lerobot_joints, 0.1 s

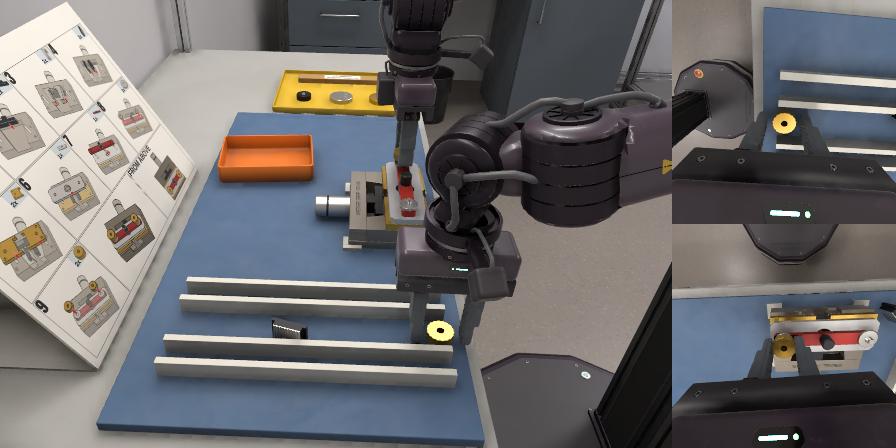R joints 13 1 -23 76 -70 -84 -92, 420 -43 90, 0 0 -100, -7 100 0, 27. L joints -8 7 3 87 -33 -77 -59, 390 245 29, 0 0 -100, 100 0 0, 42. Torso joints 945. Base. Camera 490 641 450, 3 -81 -59, -100 -5 2
{"right_j1.pos": 12.8, "right_j2.pos": 0.7, "right_j3.pos": -22.5, "right_j4.pos": 76.5, "right_j5.pos": -69.9, "right_j6.pos": -84.2, "right_j7.pos": -92.1, "right_grip.pos": 24, "left_j1.pos": -8.1, "left_j2.pos": 7.0, "left_j3.pos": 3.0, "left_j4.pos": 87.1, "left_j5.pos": -33.5, "left_j6.pos": -76.7, "left_j7.pos": -59.2, "left_grip.pos": 38, "t1.pos": 945.3, "forward.pos": 0.0, "left.pos": 0.0, "turn_left.pos": 0.0}

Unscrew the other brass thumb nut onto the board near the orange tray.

{"right_j1.pos": 12.8, "right_j2.pos": 1.0, "right_j3.pos": -22.7, "right_j4.pos": 77.0, "right_j5.pos": -71.0, "right_j6.pos": -83.9, "right_j7.pos": -119.9, "right_grip.pos": 0, "left_j1.pos": -8.1, "left_j2.pos": 6.9, "left_j3.pos": 3.0, "left_j4.pos": 87.2, "left_j5.pos": -33.5, "left_j6.pos": -76.8, "left_j7.pos": -59.2, "left_grip.pos": 38, "t1.pos": 944.6, "forward.pos": -0.1, "left.pos": -0.2, "turn_left.pos": 0.0}
